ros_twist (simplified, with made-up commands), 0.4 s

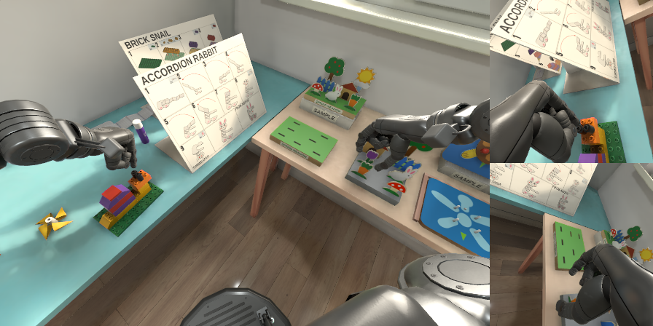R 300 -439 933, 0 1 -100, 100 0 0, 28, tips 15 17 124, 15 76 125, 6 44 74, -10 40 66, -21 39 60. L 523 91 867, 0 0 -100, -84 54 0, 0, tips 21 -44 80, 18 -48 125, 6 -44 75, -10 -41 66, -22 -39 60. Base. Camera 139 -33 1273, 56 -28 -78, -38 -92 6

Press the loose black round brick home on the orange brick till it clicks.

right_twist: {linear: {x: 0.000, y: 0.000, z: 0.000}, angular: {x: 0.00, y: 0.00, z: 0.00}}
right_gripper: {position: 0.028}
right_thumb: {thumb_x: 0.000, thumb_y: 0.000, thumb_z: 0.000}
right_index: {index_x: 0.000, index_y: 0.000, index_z: 0.000}
right_middle: {middle_x: 0.000, middle_y: 0.000, middle_z: 0.000}
right_ring: {ring_x: 0.000, ring_y: 0.000, ring_z: 0.000}
right_little: {little_x: 0.000, little_y: 0.000, little_z: 0.000}
left_twist: {linear: {x: -0.130, y: 0.072, z: 0.084}, angular: {x: 0.00, y: 0.00, z: 0.00}}
left_gripper: {position: 0.000}
left_thumb: {thumb_x: 0.000, thumb_y: 0.000, thumb_z: 0.000}
left_index: {index_x: 0.000, index_y: 0.000, index_z: 0.000}
left_middle: {middle_x: 0.000, middle_y: 0.000, middle_z: 0.000}
left_ring: {ring_x: 0.000, ring_y: 0.000, ring_z: 0.000}
left_little: {little_x: 0.000, little_y: 0.000, little_z: 0.000}
cmd_vel: {linear: {x: 0.000, y: 0.000}, angular: {z: 0.000}}
